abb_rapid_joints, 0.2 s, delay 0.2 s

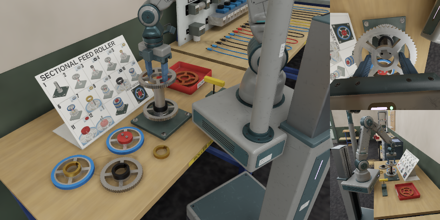R joints -48 10 1 128 0 42 120, 298 276 204, 0 -1 -100, -94 -34 0, 61. Torso joints 564. Base. Camera -475 663 682, 71 -37 -59, -51 -86 -7
MoveAbsJ [-48.4,10.0,0.8,128.0,-0.4,42.4,119.5], vmax, fine, tool0;
g_MoveTo 61.3;
Set_torso [564.1];
Set_base [0.0,0.0,0.0];

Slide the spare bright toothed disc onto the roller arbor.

MoveAbsJ [-48.8,11.6,1.0,128.7,-0.4,40.1,120.7], vmax, fine, tool0;
g_MoveTo 50.9;
